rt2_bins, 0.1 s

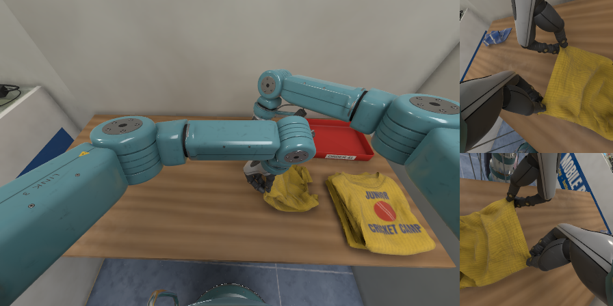R 537 -97 119, 19 -30 -93, -49 79 -36, 0, tips 16 37 125, 22 52 126, 6 52 126. L 396 -97 119, -19 -30 -93, -49 -79 36, 0, tips 17 -39 126, 22 -54 127, 7 -50 125. Base. Head 0 50. Camera 138 0 580, 64 0 -77, 0 -100 0

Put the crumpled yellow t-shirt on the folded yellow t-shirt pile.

0 128 126 131 129 128 128 255 128 128 128 128 128 128 128 128 128 128 126 131 129 128 128 255 128 128 128 128 128 128 128 128 128 128 128 128 128 128
